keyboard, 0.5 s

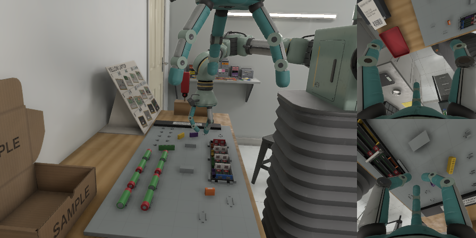R 104 314 983, 1 100 -4, -39 4 92, 25, tips 0 -21 146, 18 10 147, -18 10 147. L 66 42 399, 0 100 0, -7 0 100, 142, tips 0 82 147, 71 -41 147, -71 -41 147. Base. Camera 376, 1 27 96, 100 -3 0

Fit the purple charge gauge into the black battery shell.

R> a9 r6 w15 z3
